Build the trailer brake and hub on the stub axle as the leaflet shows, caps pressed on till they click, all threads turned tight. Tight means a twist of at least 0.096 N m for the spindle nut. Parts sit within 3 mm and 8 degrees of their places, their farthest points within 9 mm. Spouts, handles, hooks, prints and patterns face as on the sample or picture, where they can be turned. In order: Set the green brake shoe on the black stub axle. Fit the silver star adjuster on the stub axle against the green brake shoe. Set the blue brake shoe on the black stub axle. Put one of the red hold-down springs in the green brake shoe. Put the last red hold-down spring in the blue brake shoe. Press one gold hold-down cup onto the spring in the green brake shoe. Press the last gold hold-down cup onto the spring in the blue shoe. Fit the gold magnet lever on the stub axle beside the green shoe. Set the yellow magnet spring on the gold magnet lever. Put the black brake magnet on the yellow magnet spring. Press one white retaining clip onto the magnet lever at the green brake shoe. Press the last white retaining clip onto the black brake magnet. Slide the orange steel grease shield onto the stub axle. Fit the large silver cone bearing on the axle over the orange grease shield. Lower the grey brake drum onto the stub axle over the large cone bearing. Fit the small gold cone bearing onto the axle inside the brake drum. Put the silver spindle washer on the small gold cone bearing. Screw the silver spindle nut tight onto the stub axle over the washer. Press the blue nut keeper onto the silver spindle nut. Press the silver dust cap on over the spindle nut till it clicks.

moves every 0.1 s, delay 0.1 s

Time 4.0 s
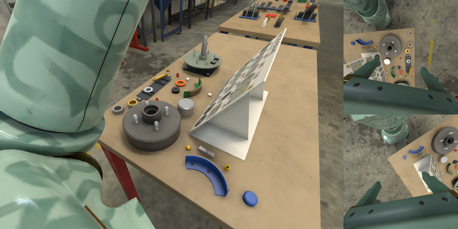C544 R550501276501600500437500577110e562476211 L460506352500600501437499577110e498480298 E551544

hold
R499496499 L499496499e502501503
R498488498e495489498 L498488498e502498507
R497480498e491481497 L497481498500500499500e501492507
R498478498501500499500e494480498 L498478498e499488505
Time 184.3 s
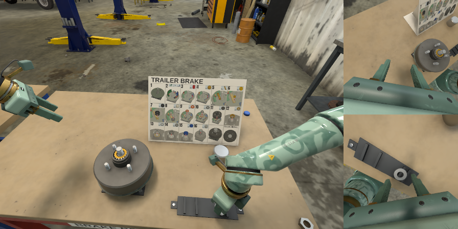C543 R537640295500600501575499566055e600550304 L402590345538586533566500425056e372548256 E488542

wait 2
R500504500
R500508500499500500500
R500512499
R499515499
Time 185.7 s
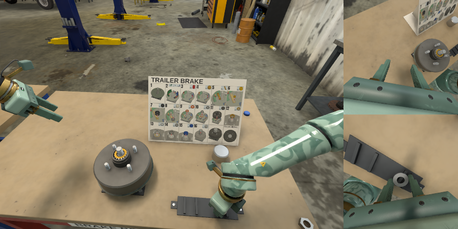C543 R537648295500600500575500566040e598555304 L402590345538586533566500425056e372548256 E488542

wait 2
R500492500e500491502
R497483500e501488502
R485476504e492488507
R472472509e479486514
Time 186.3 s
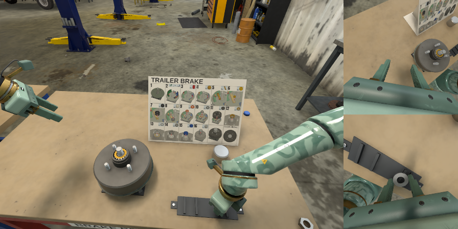C543 R536645295500600500575500566040e598552305 L402590345538586533566500425056e372548256 E488542

R463472513e469485518
R457474515
R455475516
R454476515
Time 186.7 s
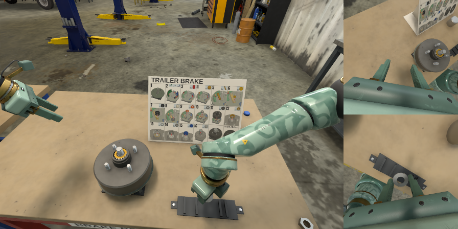C543 R521633300501600500575500566040e585546312 L402590345538586533566500425056e373548256 E488542

R454477515
R454478516
R454478516
R454477516
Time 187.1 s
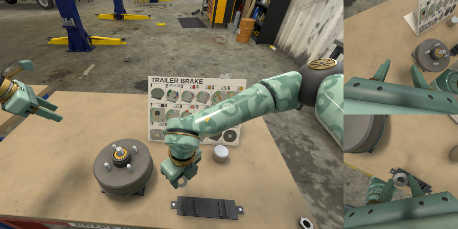C543 R498621308501600499575500566040e563541317 L402590345538586533566500425056e373548256 E488542

R454477515
R454478515
R454478516
R455478516
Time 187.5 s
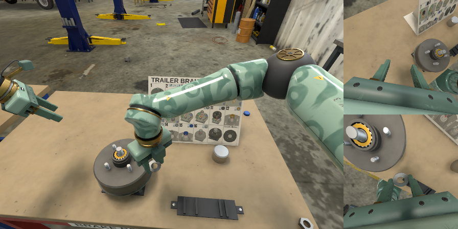C543 R477611314501600499575500566040e545537316 L402590345538586533566500425056e373548256 E488542

R456481515
R459486514
R471496510
R484504506
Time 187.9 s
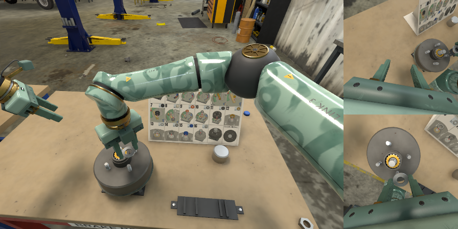C543 R459604320501600499575500566040e528535312 L402590345538586533566500425056e373548256 E488542

R494505503
hold
hold
hold
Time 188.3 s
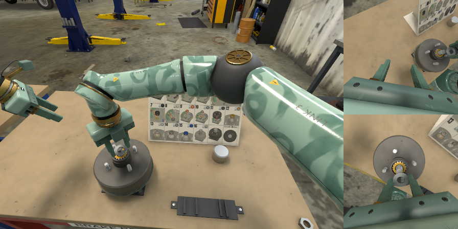C543 R456605321500600499575500566040e526536311 L402590345538586533566500425056e372548256 E488542

hold
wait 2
R498500502
R496501505
R494502507
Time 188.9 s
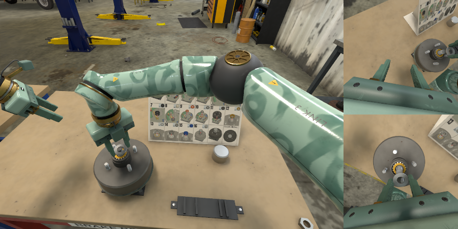C543 R455606323501600499575500566040e525537311 L402590345538586533566500425056e373548256 E488542

R493502509
R495504505
R498507501
R500508500
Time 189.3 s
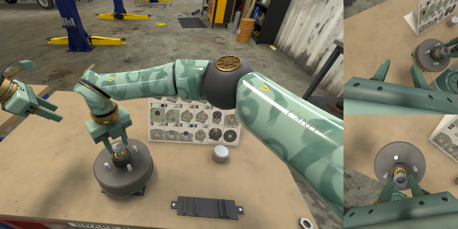C543 R453608325501600499575500566040e522538309 L402590345538586533566500425056e373548256 E488542

R501509500
R500511500
R500513499
R501511499
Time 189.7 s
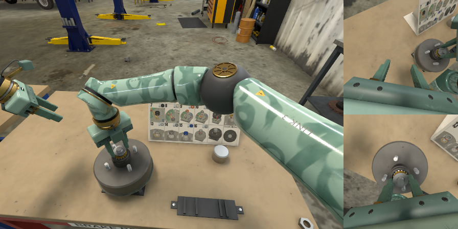C543 R453613325500600499575500566040e521542309 L402590345538586533566500425056e373548256 E488542

R501508500
hold
R500501499
hold
hold
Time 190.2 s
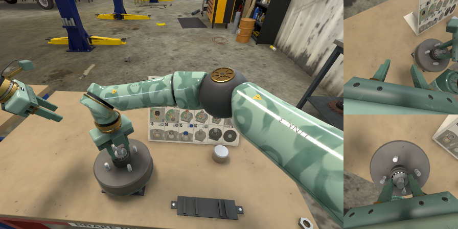C543 R453615325500600499575500566040e521543309 L402590345538586533566500425056e372548256 E488542

R500500499500500500510
R500498499500500500507
R500491500
R501483500500499500500
R506475499500498500500
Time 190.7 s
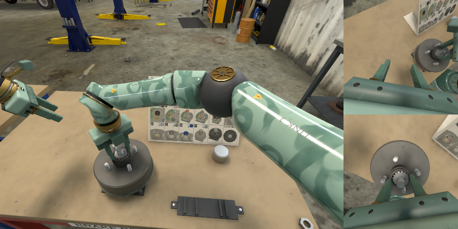C543 R453613325500600499575500566047e522541309 L402590345538586533566500425056e373548255 E488542

R513471498500496500500
R528483496500495500500
R542499494500495500500
R550509493499494500500
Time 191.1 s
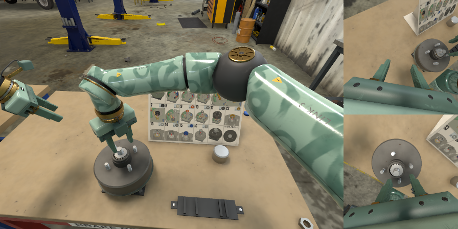C543 R459604324500600500572500570047e530535312 L402590345538586533566500425056e373548256 E488542

R552513492499493500500
R553514490499494499500
R553515489500494499500
R553515488500493500500
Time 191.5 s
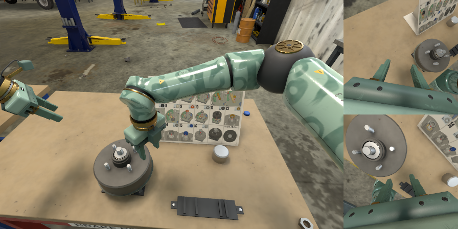C543 R481609321500600500565500576047e551535317 L402590345538586533566500425056e372548255 E488542

R553514488499493500500
R552514488499494499500
R551514487499494499500
R551514486499494499500
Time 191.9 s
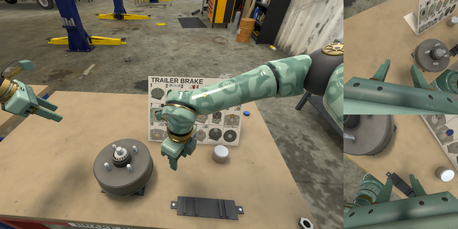C543 R504615317500600500557500582047e573536315 L402590345538586533566500424056e372548255 E488542

R552513485500494499500
R551513484500494500500
R550513484499493500500
R550513484499493500500
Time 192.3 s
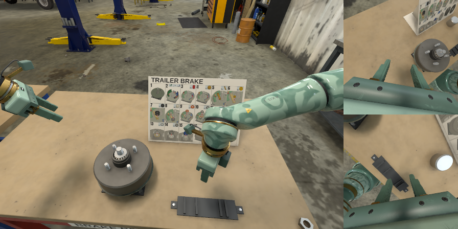C543 R530622310500600500547500588047e599538305 L402590345538586533566500425056e372548256 E488542

R550513483500494500500
R550513482500494499500e545515458
R550513482500494499500e545521449
R550513481500494500500e540515444
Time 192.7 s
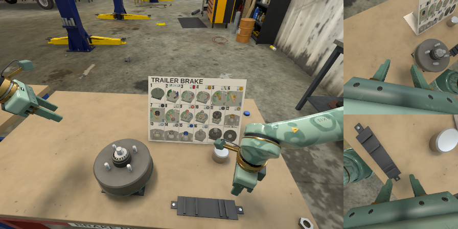C543 R550627304500600500539500592047e614541292 L402590345538586533566500424056e373548256 E488542

R549513481499494500500e533511442
R549512481499493499500
R550512481500493499500
R549513480500494500500
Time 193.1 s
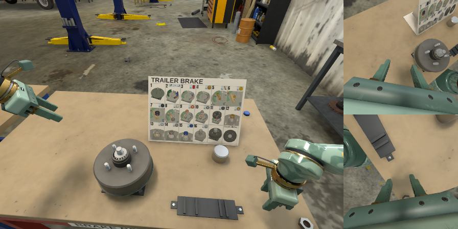C543 R575634295500600500529500596047e632546260 L402590345538586533566500424056e372548256 E488542

R549512480500494500500
R546511480500494500500
R541510482500495499500
R531508486500496499500
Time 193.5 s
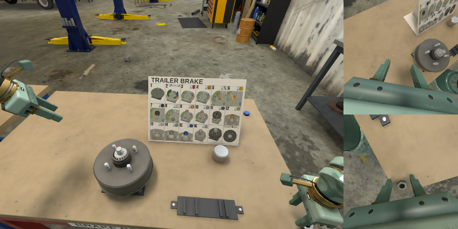C543 R593639288500600500521500598047e635543244 L402590345538586533566500424056e372548256 E488542

R520505491500497500500
R510502496
hold
hold
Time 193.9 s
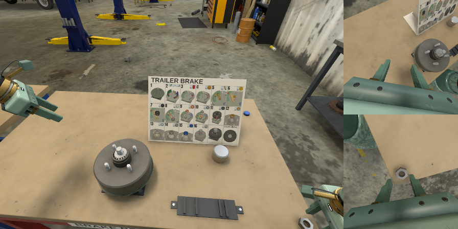C543 R603642284500600500516500599047e635541236 L402590345538586533566500425056e372548256 E488542

hold
hold
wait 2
R499505501
R498510502
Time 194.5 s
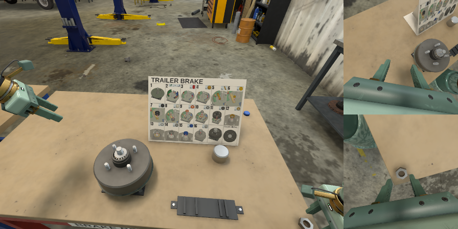C543 R603642284500600500516500599047e635541237 L402590345538586533566500425056e372548256 E488542

R498514502e500500518
R499516502e500502519
R500514500e499502514
R501510500
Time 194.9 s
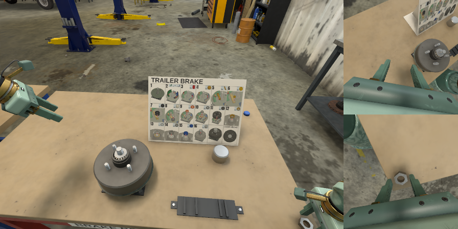C543 R602649285500600500516500599047e635542245 L402590345538586533566500425056e372548256 E488542

R500506499
hold
hold
R500499500500500500473
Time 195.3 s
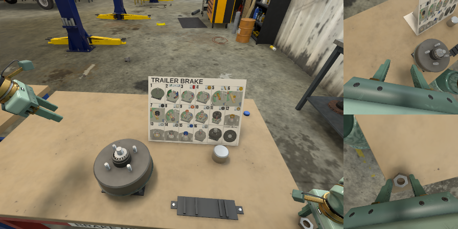C543 R602651285500600500516500599047e635543246 L402590345538586533566500425056e372548256 E488542

hold
hold
hold
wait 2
R499492500500499500500
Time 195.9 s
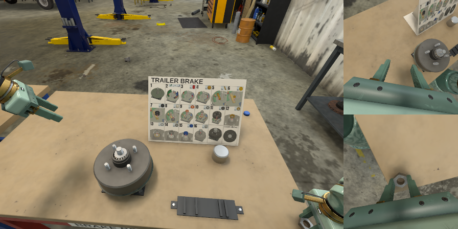C543 R602651285500600500516500599032e635543246 L402590345538586533566500425056e372548256 E488542

R497484501500498500500
R485479504500492500500
R471477508500486500500
R462479512500483500500
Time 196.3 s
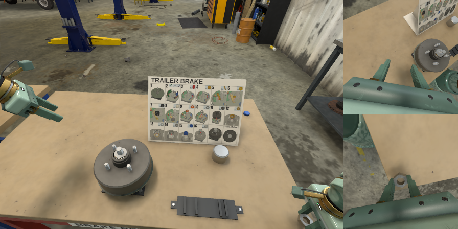C543 R596642287500600500504500600032e635541246 L402590345538586533566500425056e372548256 E488542

R457483514500482500500
R455486514500482500500
R455487514499481500500
R455487514499481501500
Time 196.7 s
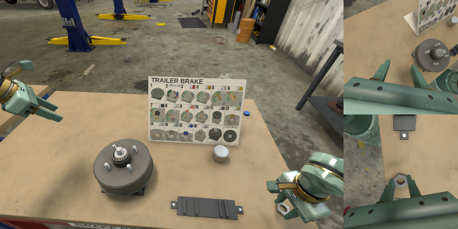C543 R576635293501600500476500597032e632546261 L402590345538586533566500425056e372548256 E488542

R454487514500482501500
R454486514500482501500e478507547
R455487514500481500500
R455487514500481500500
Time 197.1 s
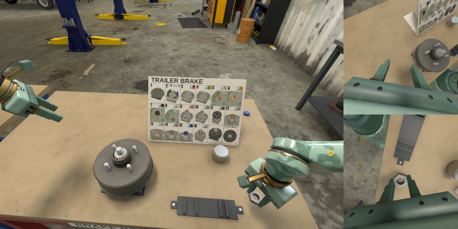C543 R556629298501600500449501586032e622550282 L402590345538586533566500425056e372548256 E488542

R454487514500482501500
R455487514500482501500
R455487514500482500500
R454487514500481500500
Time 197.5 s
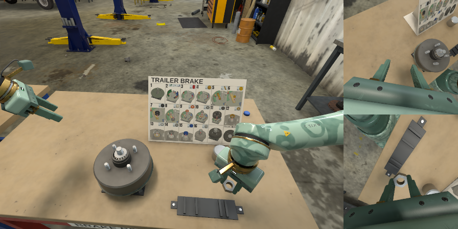C543 R535624304501600500427501568032e605550300 L402589345538586533566500425056e372548256 E488542

R454486514500481501500
R455486514500482501500
R455487514501482501500
R455487514500482501500
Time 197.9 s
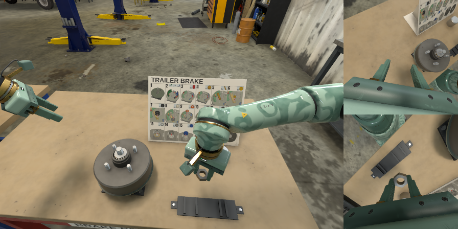C543 R517618310501600500412501548032e590548309 L402590345538586533566500425056e372548256 E488542

R455487514500482501500
R455486514500481501500
R455486514500481501500
R455486514501482501500
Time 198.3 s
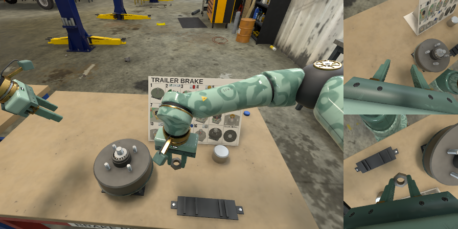C543 R497613316501600499402501521032e571543316 L402590345538586533566500425056e372548255 E488542

R455487514501482501500
R455487514500482500500
R455487514500481500500
R454487514501481501500
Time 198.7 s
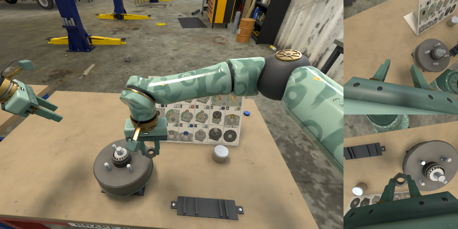C543 R474606322501600499401501488032e545538316 L402590345538586533566500425056e373548255 E488542

R455488514501482501500
R457491514501483501500
R461495513501484501500
R473502509500488501500
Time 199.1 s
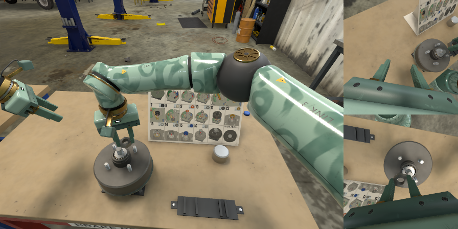C543 R457603327500600500406500465032e529536312 L402590345538586533566500425056e373548256 E488542

R486507505500493500500
R495505503501497500500
hold
hold
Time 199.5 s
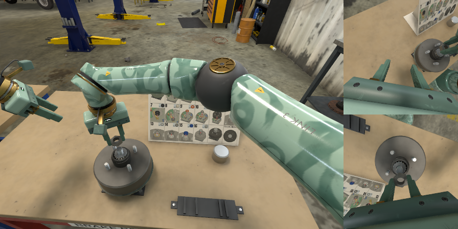C543 R451604329500600500410500456032e519538308 L402590345538586533566500425056e372548255 E488542

R501500500500500500500
hold
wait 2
R502500496
R503501493
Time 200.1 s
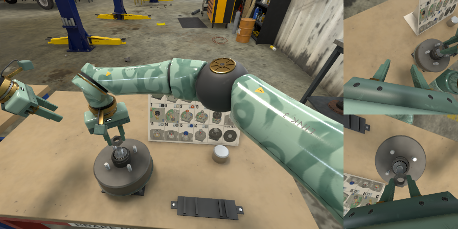C543 R451605329500600500410500456032e520539308 L402590345538586533566500425056e373548255 E488542

R504501491501500501500
R505502489
R504505492500500500500
R501507497
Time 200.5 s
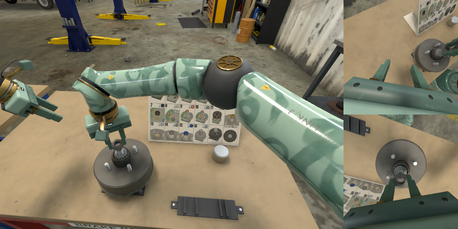C543 R452606326499600501410500456032e523538310 L402590345538586533566500425056e373548255 E488542

R500507500
R500507500
R501507500499500500500
R501506499499499500500
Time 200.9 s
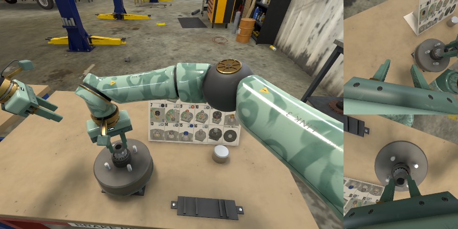C543 R453609325500600501410500456032e523541310 L402590345538586533566500425056e373548255 E488542

R500503499500495500500
R500501500500491500500
R500501500500493500500
R500502499
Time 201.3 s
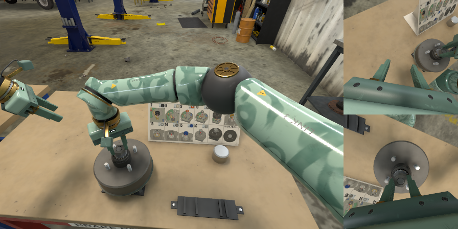C543 R453611325500600500414500450032e522541310 L402590345538586533566500425056e373548255 E488542

R500502499
hold
hold
R501500500500508500500
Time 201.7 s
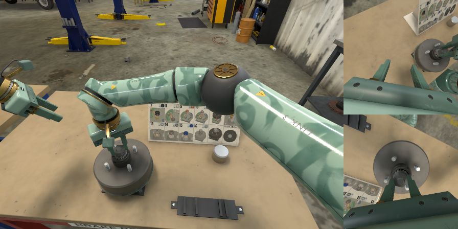C543 R453612325500600500415500448032e522542310 L402590345538586533566500425056e372548256 E488542

R501500500500515500500
R501500500500517500500
R501500500500517500500e501504500
R501500500500517500500
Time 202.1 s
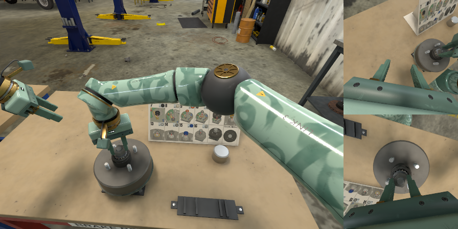C543 R453612325500600500406500467032e523543310 L402590345538586533566500425056e373548256 E488542

R501499500500520500500
R501499500500532500500
R501500500501545500500
R501500500501550499500
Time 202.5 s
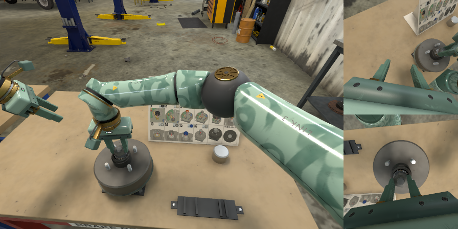C543 R453612325500600500400500500032e523544310 L402590345538586533566500425056e373548256 E488542

R502500500501552499500e502508501
R502500500501552499500
R502500500501552499500
R502500499501552499500
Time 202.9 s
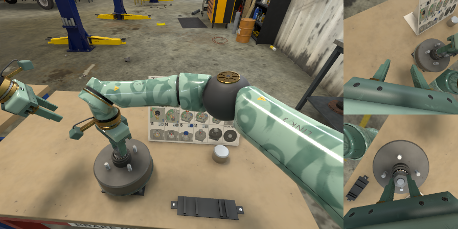C543 R453611325499600499436500577032e524547310 L402589345538586533566500425056e373548255 E488542

R502500499501552499500
R502500499501551499500
R502500499501551498500e499509498
R502500499501552498500
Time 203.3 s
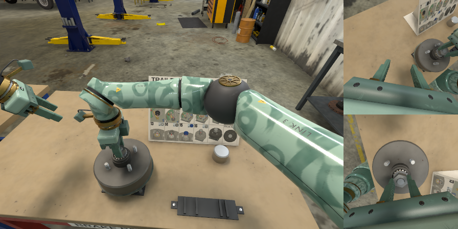C543 R453611325499600499501501600032e525549310 L402589345538586533566500425056e373548255 E488542

R502500498501552498500
R502500498501552498500
R502500498500552498500
R502500498500551498500
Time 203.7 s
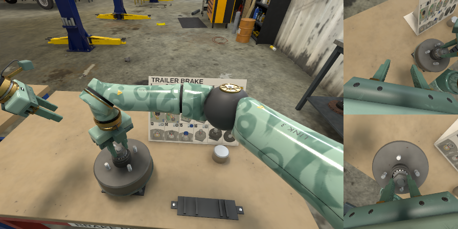C543 R453612325498600500579501562032e525554310 L402590345538586533566500425056e373548255 E488542

R502500498500552498500
R501500498500552498500e496510496
R501500498500552498500e496506497
R501500498500552498500
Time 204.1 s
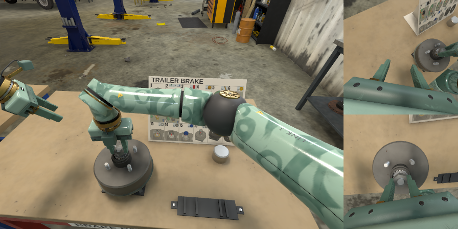C543 R453612325498600500599502487032e525557309 L402590345538586533566500425056e373548255 E488542

R501500498500552498500e496497499
R501500498500551498500
R501500498499551498500e496499498
R501500498499552498500e496497499
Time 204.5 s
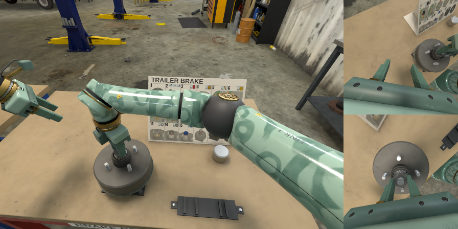C543 R453612325499600501560502420032e524558309 L402590345538586533566500425056e373548255 E488542

R501500498499552498500
R501500498499552499500
R501500498499548499500
R500500498499530499500
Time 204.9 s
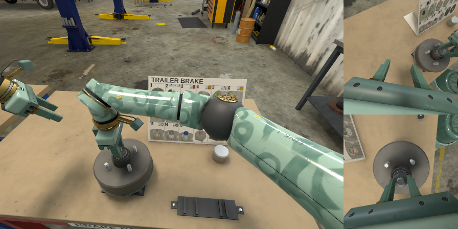C543 R453612325499600501485501401032e524559308 L402590345538586533566500425056e373548255 E488542

hold
hold
hold
R501500498499500499513
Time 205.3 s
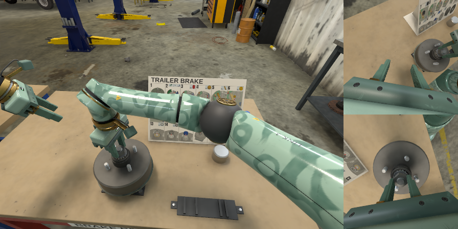C543 R452612325499600501468500405032e524560308 L402589345538586533566500425056e372548255 E488542

hold
hold
R500499499500499500500
R500499500500495500500
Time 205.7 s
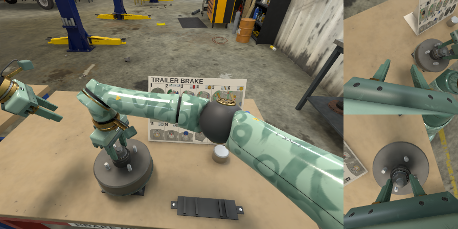C543 R453612325500600500468500405045e523560308 L402589345538586533566500425056e373548256 E488542

R501500500500489500500
R501500500500484500500
R501499500500482500500
R501499500500483500500
